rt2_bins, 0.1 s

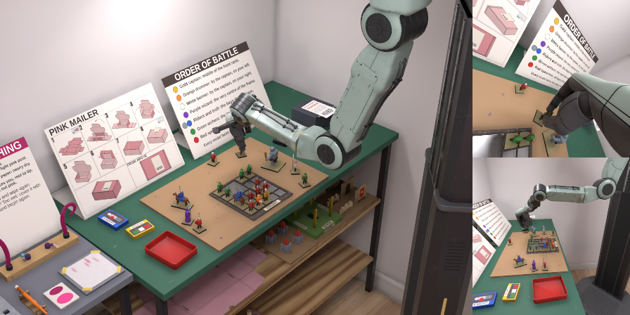R 464 -438 124, -16 -15 -98, 35 -93 8, 0, tips 19 42 148, 21 69 150, 8 53 78, -13 50 70. Base. Camera 287 1518 1370, 8 -83 -55, -100 -9 -1

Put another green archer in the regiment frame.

0 123 132 128 128 128 102 254 128 128 128 128 128 128 128 128 127 128 128 128 128 128 128
